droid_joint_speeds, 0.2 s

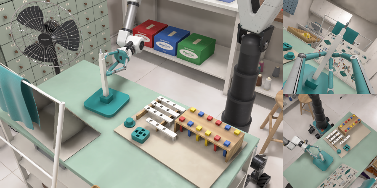R joints 67 72 -121 87 -95 -52 -93, 612 -354 167, 94 34 0, 34 -94 1, 16, tips 0 -20 200, 8 9 198, -8 9 197. Torso joints 517. Base. Camera 1234 598 907, -52 -60 -61, -74 67 -2

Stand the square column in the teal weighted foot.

[-0.04, -0.03, 0.01, -0.04, 0.00, -0.03, 0.01, 0.99, 0.000, -0.007, 0.002, 0.007, 0.005, 0.002, -0.005, 0.000, 0.005, 0.000, 0.000, 0.000, 0.00]
